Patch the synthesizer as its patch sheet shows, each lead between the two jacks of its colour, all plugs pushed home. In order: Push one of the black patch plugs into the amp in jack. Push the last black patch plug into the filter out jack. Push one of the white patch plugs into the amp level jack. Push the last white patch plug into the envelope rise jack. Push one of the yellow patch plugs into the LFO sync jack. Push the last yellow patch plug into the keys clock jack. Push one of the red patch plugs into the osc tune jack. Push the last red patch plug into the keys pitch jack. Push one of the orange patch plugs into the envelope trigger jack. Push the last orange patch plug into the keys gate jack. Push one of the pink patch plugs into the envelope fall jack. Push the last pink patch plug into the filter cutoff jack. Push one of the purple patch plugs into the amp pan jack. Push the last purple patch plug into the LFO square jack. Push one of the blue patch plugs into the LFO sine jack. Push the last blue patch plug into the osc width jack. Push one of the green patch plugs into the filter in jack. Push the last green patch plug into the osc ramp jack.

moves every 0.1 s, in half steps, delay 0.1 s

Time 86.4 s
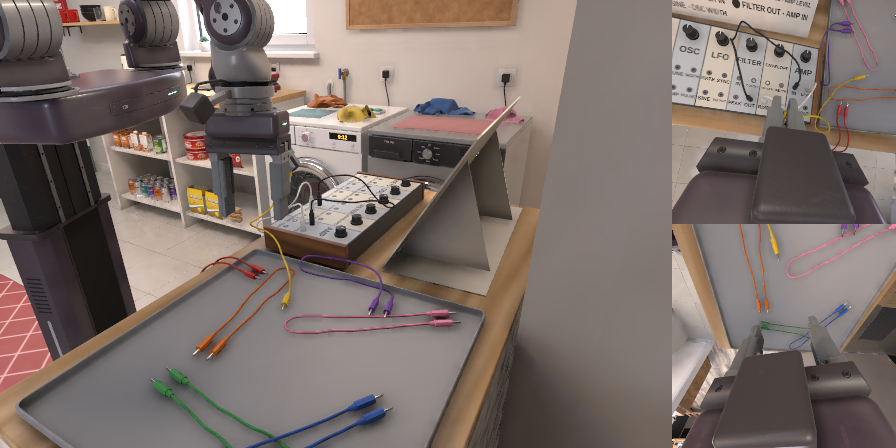C525 R471557382498599490597500477065e431447406 L476570468555576465447500415010e444457488

hold
R500522514500498500461
R503546525500496500500
R506566533500494500500
R508574536499492498500
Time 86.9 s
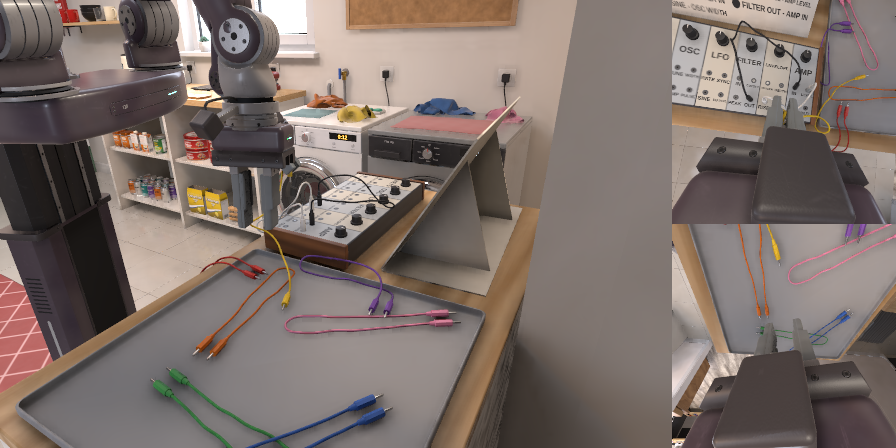C525 R472564385497599490598500479026e434450407 L476570468555576465447500415010e444457488

R509580540499492498500
R508580539499492498500
R508580539500492497500
R508576539500492497500
R507560530
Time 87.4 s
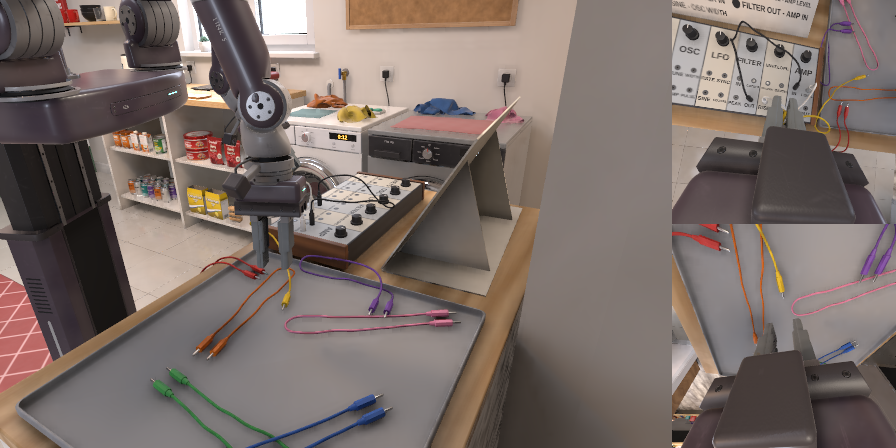C525 R475585395498599489599500486026e443465410 L476570468555576465447500415010e444457488

R504540522
R501518512502498499500
R499504506
hold
hold
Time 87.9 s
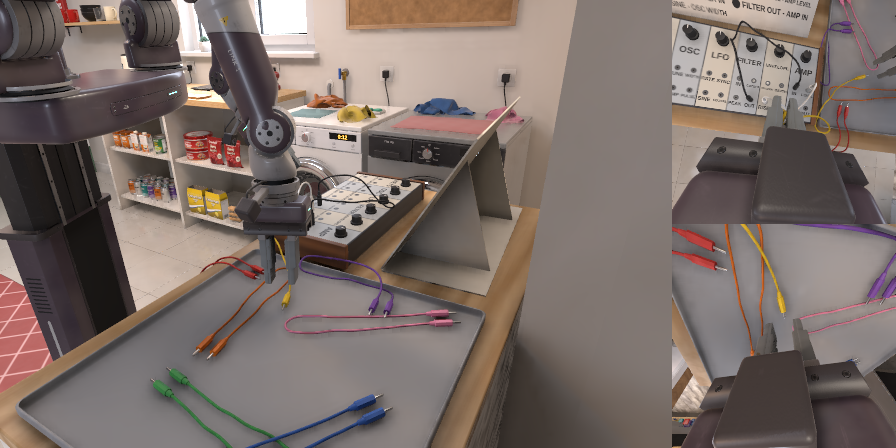C525 R476593398499599490599500488026e447473412 L476570468555576465447500415010e444457488

R495516493500498500489
R493536487
R493542483
R494536485499498498500
R494520492
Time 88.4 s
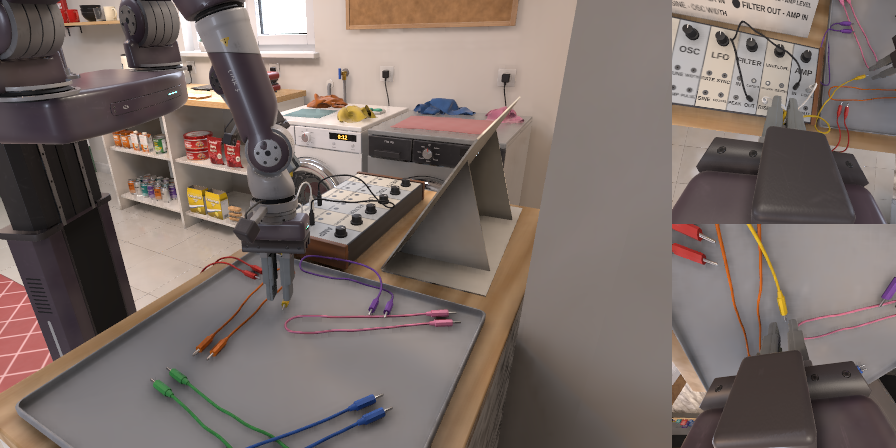C525 R475600395498600490599500489015e448478409 L476570468555576465447500415010e444457488

R496508498
R497506500
R497516500
R500516500
R500510500500500500485
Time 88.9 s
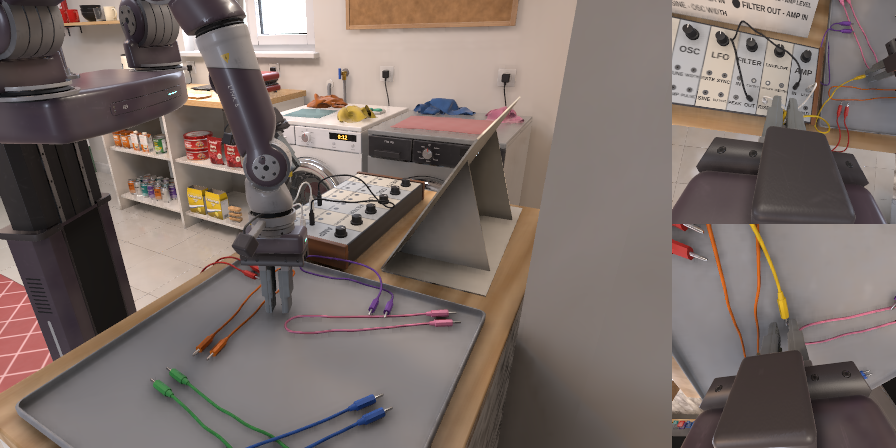C525 R474604394499599490599500490015e448483408 L476570468555576465447500415010e444457488

R503502500
R506498501
hold
hold
hold
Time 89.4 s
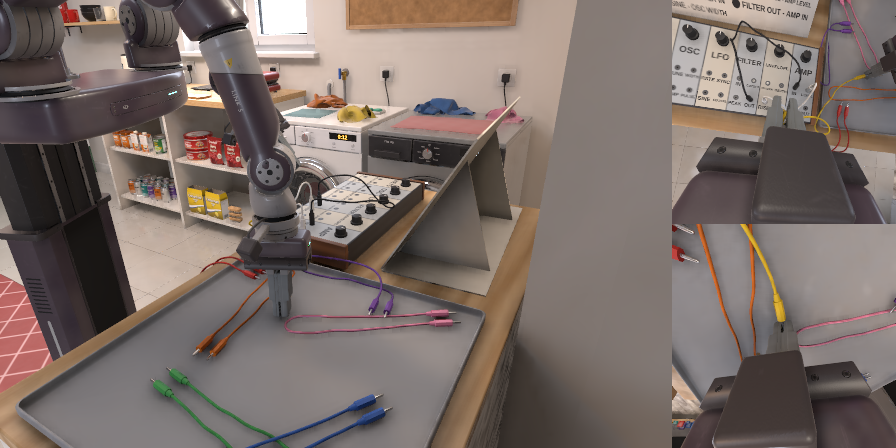C525 R476605394499599490599500490002e448484408 L476570468555576465447500415010e444457488

R495462511500498500500 L513496508
R492426520502500499500 L526494516
R491406529507518493500 L538492522
R487410534513534483500 L542492524
R486422539511534470500 L541492522
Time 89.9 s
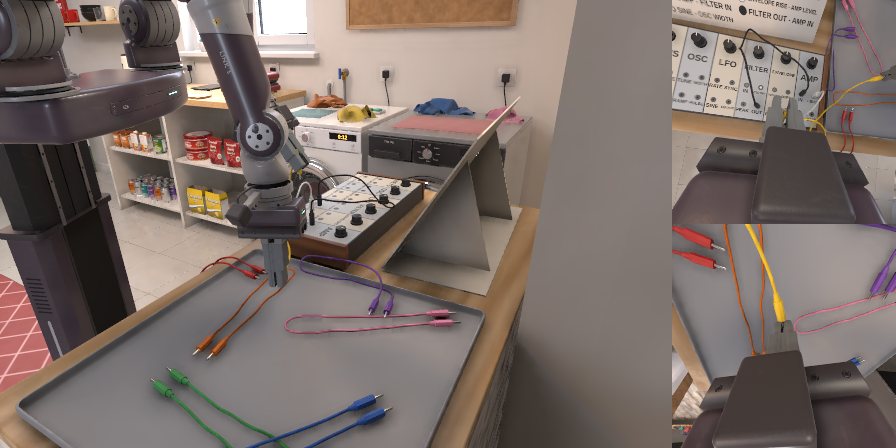C525 R474591398503600492598496482002e446473410 L482569471555576465447499415010e446456492

R486438542504526458500e446436524 L537492520e512498516
R484446546501516450500e442452529 L537492518e510498510
R479450560506502447500e451464525 L538492519
R478452575516494444500e465480510 L541492522
R478462582536494444500e478504486 L545494525
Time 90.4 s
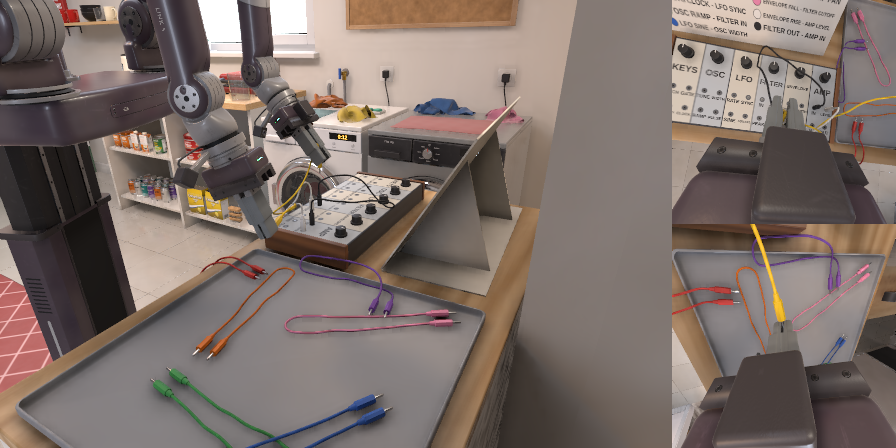C525 R470576410541591495586460467002e433456416 L492568475555576465447499415010e451455499

R477470581553498450500e488528462 L546494523
R476476574564502459500 L546494523
R477478568570502467500 L545498525502500499500
R478480565573502472500 L542508524
R478482562574502476500 L536520523
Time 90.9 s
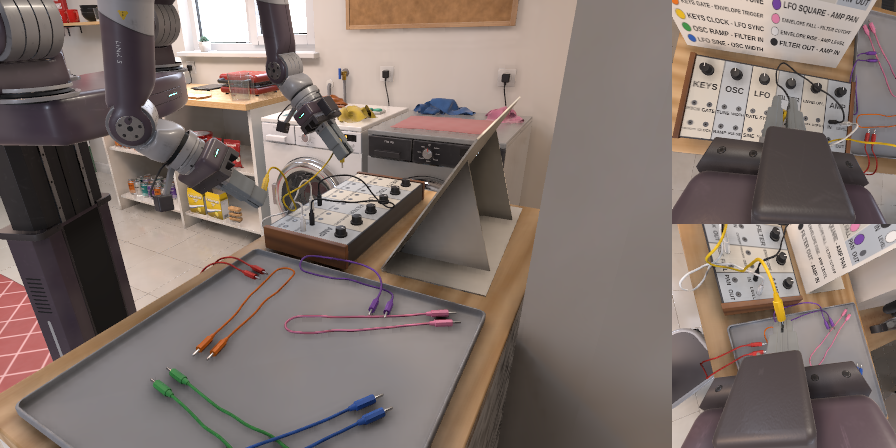C525 R466569428571563531567452443002e430463408 L505568481555576465447500415010e455456506

R477486561575498481500 L525530521
R477488561576492485500 L513540518
R475490562575486491500 L499546513
R475494562567484494500 L491544509
R478498555548482498500 L489534505
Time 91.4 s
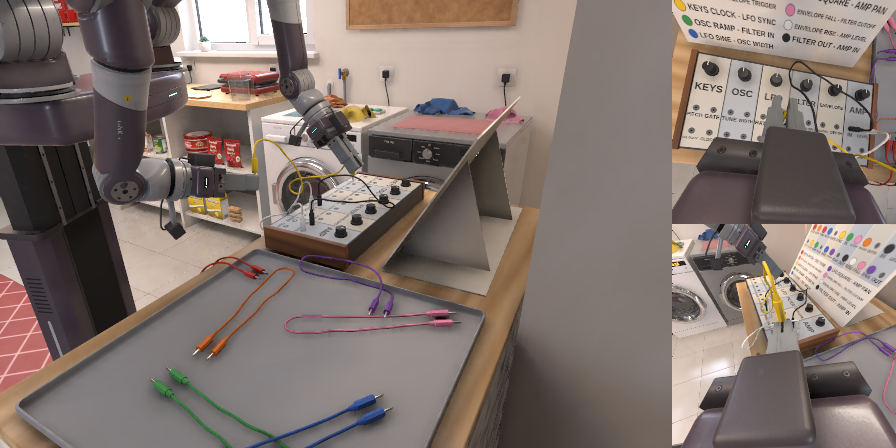C525 R461567443574523563567488426002e432485396 L509578486555576465447500415010e461465509

R481500543528484497500 L491522504
R487500524 L495508503
L497502502
R497498502501500502500
hold
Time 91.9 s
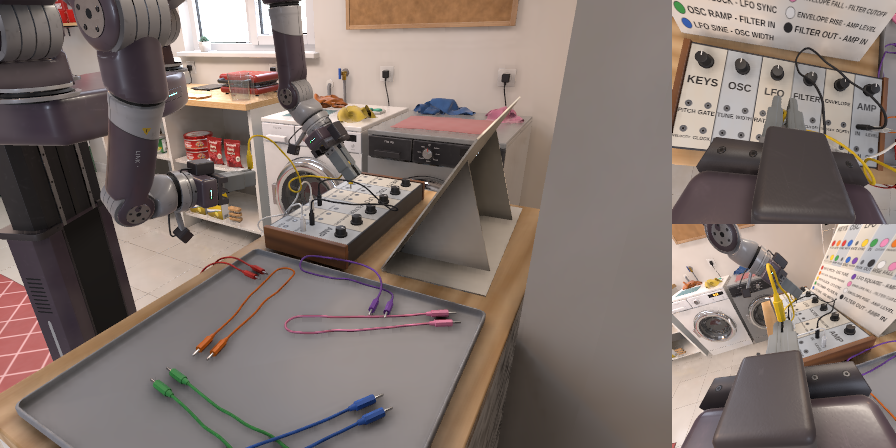C525 R458567450569510572572499431002e434496398 L508582486555576465447500415010e463470509

hold
hold
L498512501
L498526501
L498528501
L498522501
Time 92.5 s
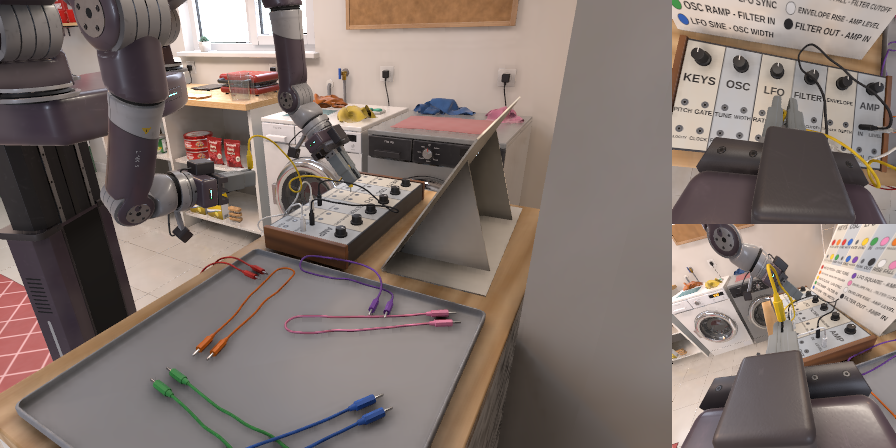C525 R458567450569511572572500431002e434496398 L508585486555576465447500415010e464472509

L498518501
L496518501
L496512501
hold
hold
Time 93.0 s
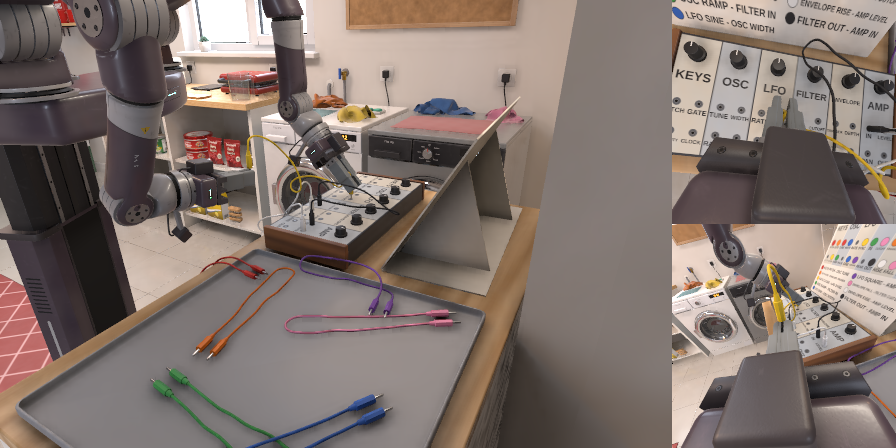C525 R458567451569510572572500431002e434496398 L508588486557575465447500415010e465476509

L497502502
L497494502
L500486500
L496490501
L494498502
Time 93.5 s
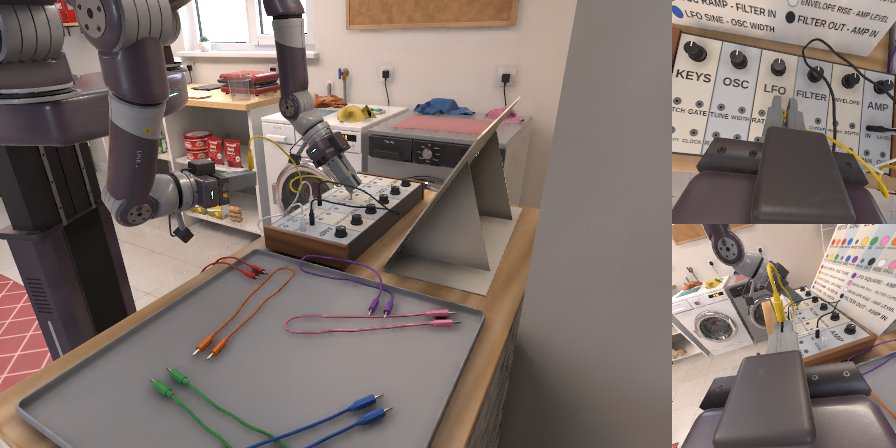C525 R458567450569511572572500431002e434496398 L508587486555576465447500415010e464475509

L497504502
L498510501
L500514500
L498510501
hold
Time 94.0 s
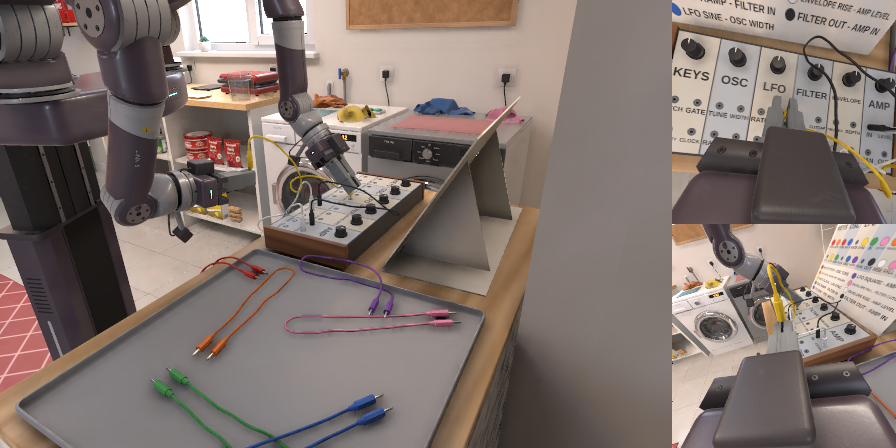C525 R458567450569511572572500431002e434496398 L508589486555576465447500415010e465477509

hold
L498512501
L498520501
L498522501
L498524501
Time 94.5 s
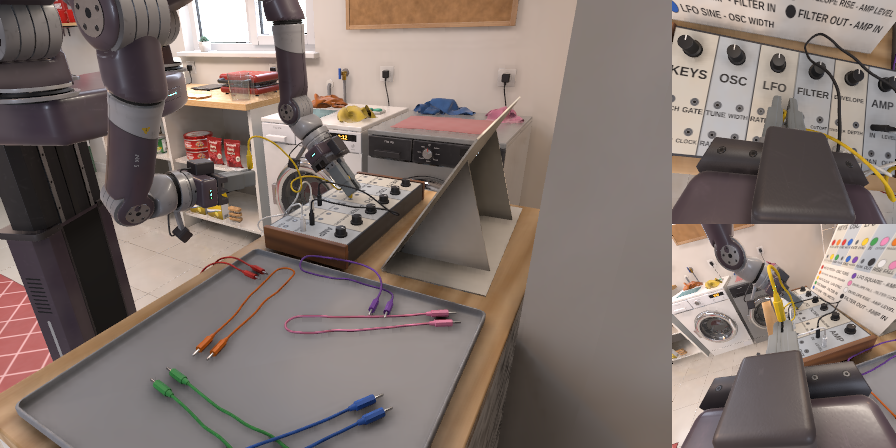C525 R458567450569511572572500431002e434496398 L508590486556575465447500415010e465478509

hold
L498514501
L498506501
L498496501
hold
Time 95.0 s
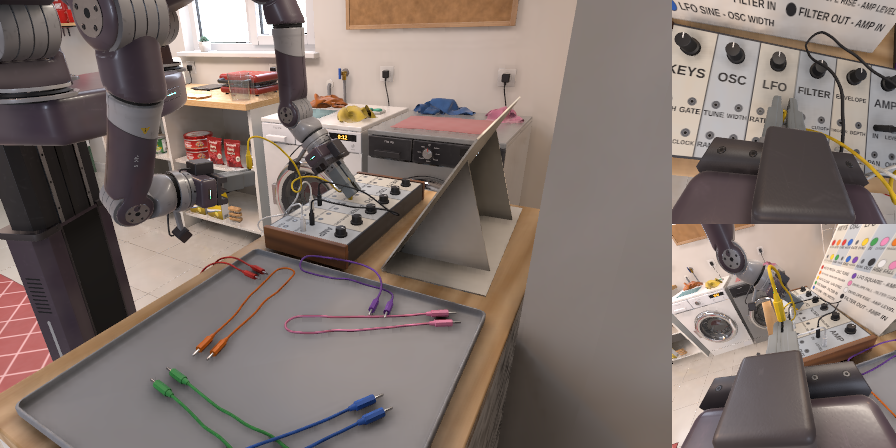C525 R458567450569511572572500431002e434496398 L508592486556575465447500415010e465480509

L498494501
hold
hold
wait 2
L498492501
L498490501
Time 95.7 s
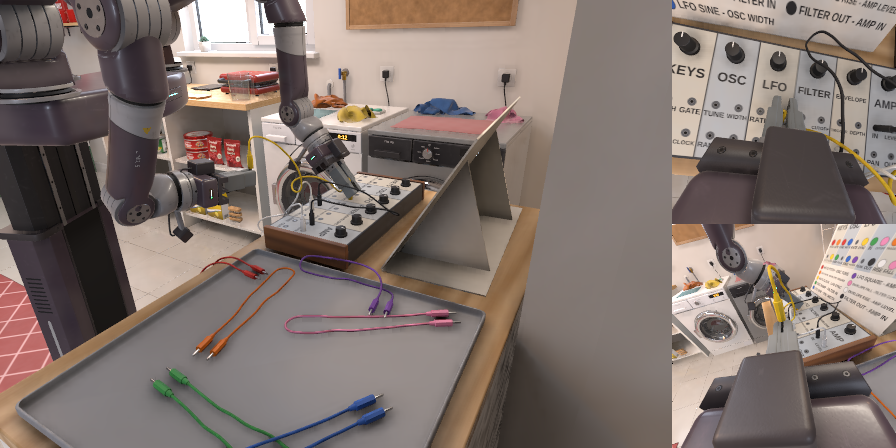C525 R458567450569511572572500431002e434496398 L508592486555576465447500415010e465479509

hold
hold
hold
L497506502
L497514502
L497516502
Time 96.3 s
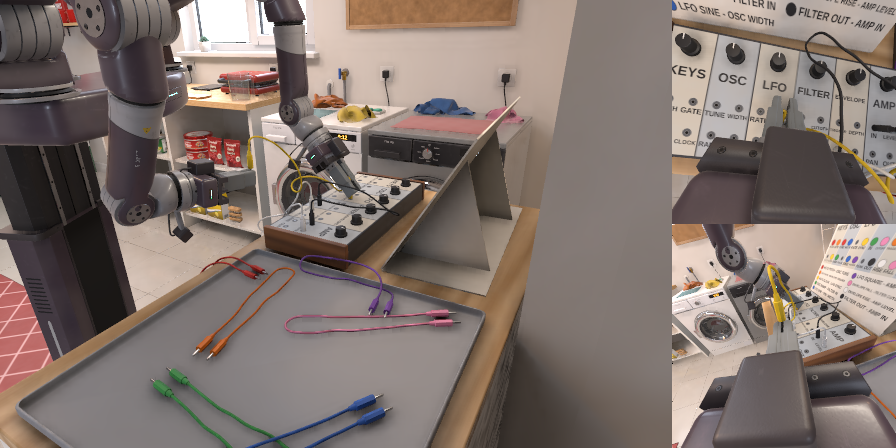C525 R458567451569511572572500431002e434496398 L508591486555576465447500415010e465479509

hold
L498504501
L498498501501500502510
L498496501501500502507
hold
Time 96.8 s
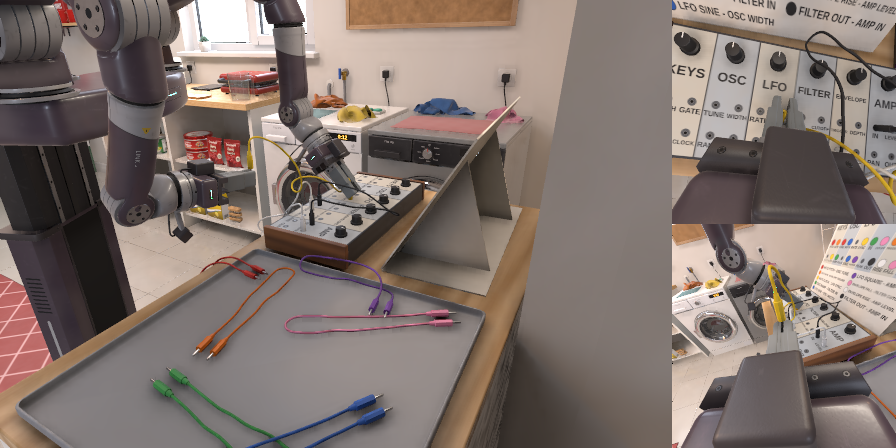C525 R458567450569511572572500431002e434496398 L508592486555575465447500415011e465479509

hold
hold
hold
hold
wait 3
L498498501500500500483
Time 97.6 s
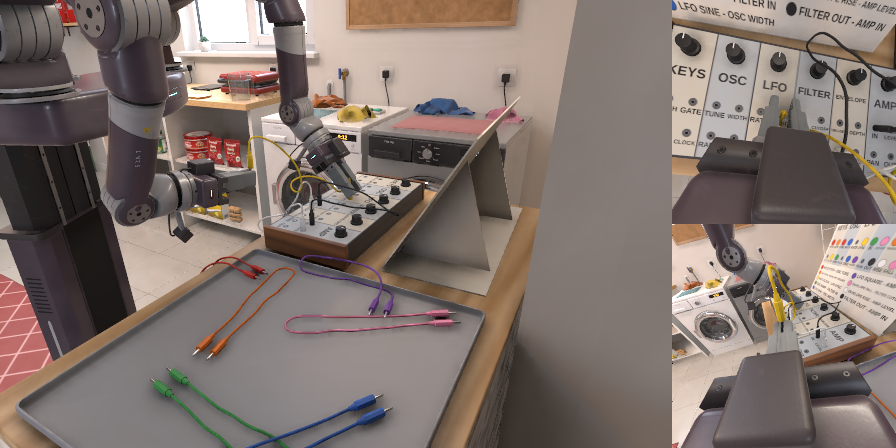C525 R458567450569511572572500431002e434496398 L508591486555576465447500415017e465479509

hold
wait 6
L498500501
L498506501
L497514502
hold
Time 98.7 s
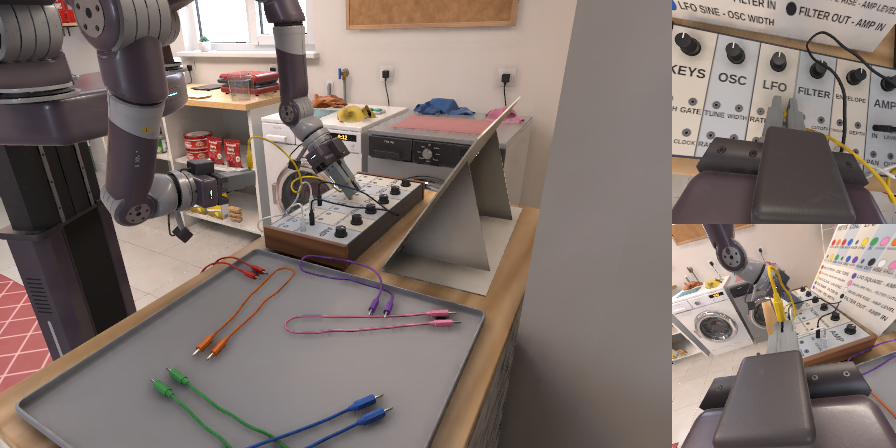C525 R458567450569511572572500431002e434496398 L508591486555576465447500415010e465479509

L498512501
L498504501
L498496501
L498494501
hold
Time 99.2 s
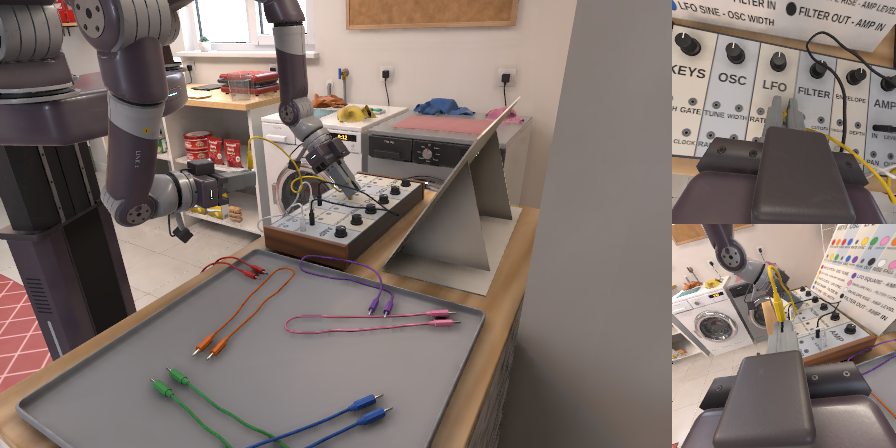C525 R458567450569511572572500431002e434496398 L508591486555576465447500415010e465479509

hold
L498502501
L497510502
L497512502
L498510501
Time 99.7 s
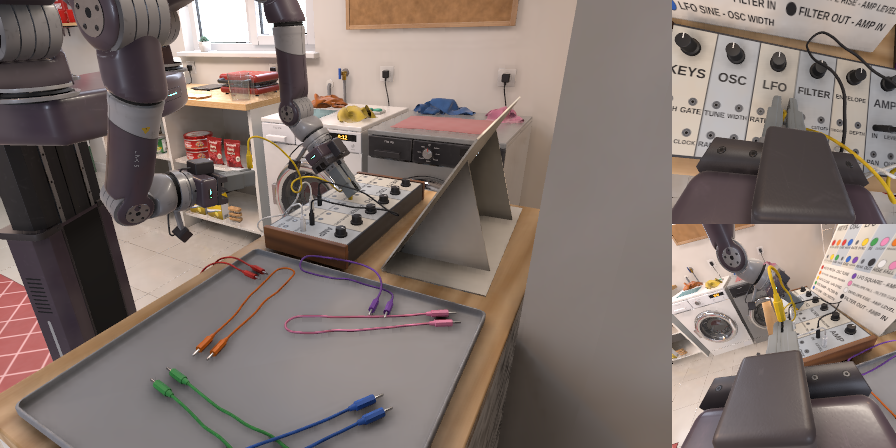C525 R458567451569511572572500431002e434496398 L508591486556575465447500415010e465479509

L498506501
L498502501501500502510
L498500501500500500508
hold
hold
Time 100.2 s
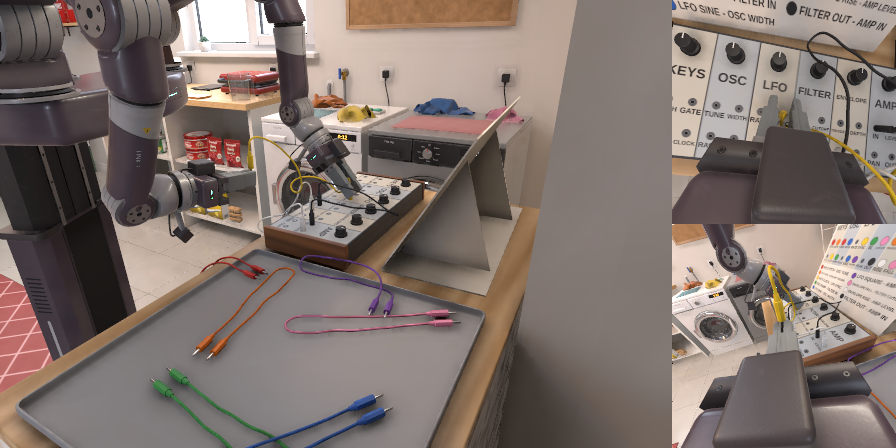C525 R458567450569511572572500431002e434496398 L508592486555576465447500415018e465479509

hold
hold
L495494503
L478470514
L455442523
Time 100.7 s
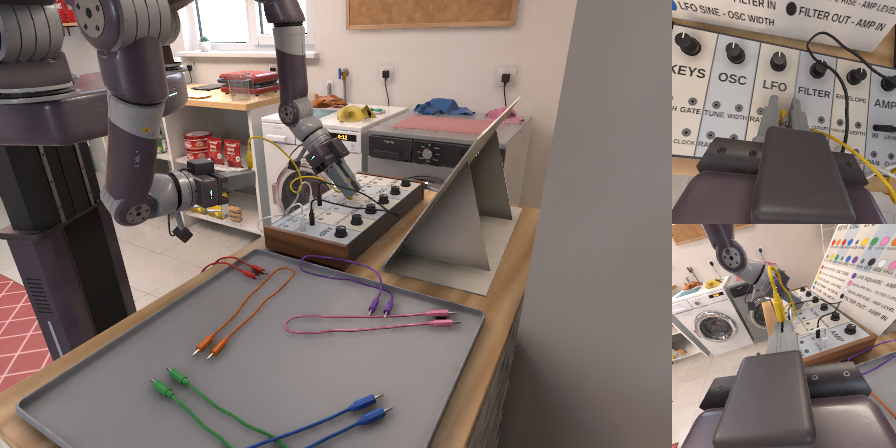C525 R458567450569511572572500431002e434496398 L508591486555576465447500415018e465479509

L432422519500502500500
L415414505500506500500
L404418475500510500500
L401430448500512503512
L401440431500514503500
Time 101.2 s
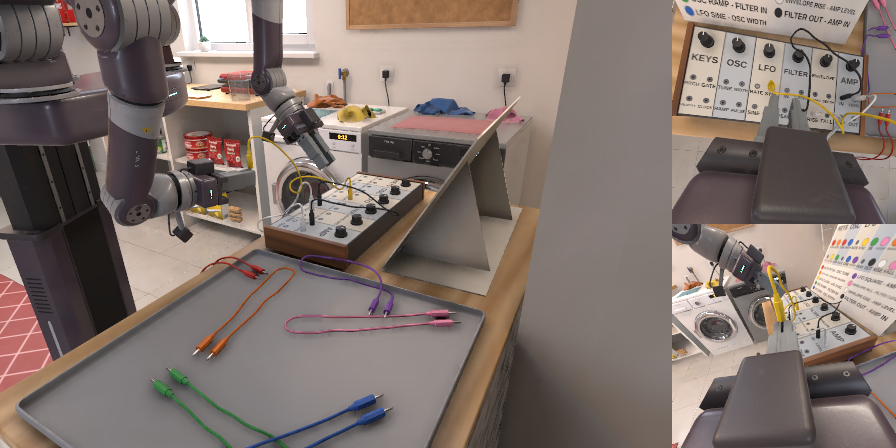C525 R458567451569511572572500431002e434496398 L490573488555576464444501417018e456459510

L401444423500514500500
L400444422500514500500
L400444419498514501500
L405446413500512503500
L417452412500510503500
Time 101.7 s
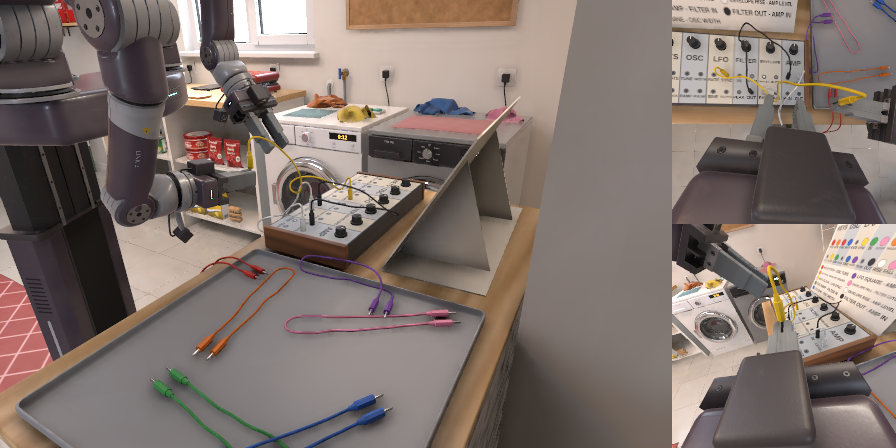C525 R458567450569510572572500431002e434496398 L468559471550576459436501423030e435444494

L447468422498508501500
L479486439
L496496466
L499498488
hold
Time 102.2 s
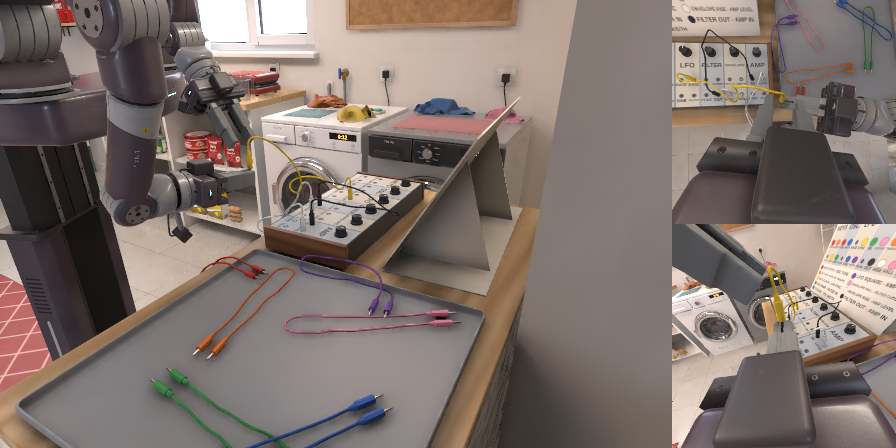C525 R458567450569511572572500431002e434496398 L454551452547577456432501427030e420438486

hold
hold
hold
L497500502
L498502504
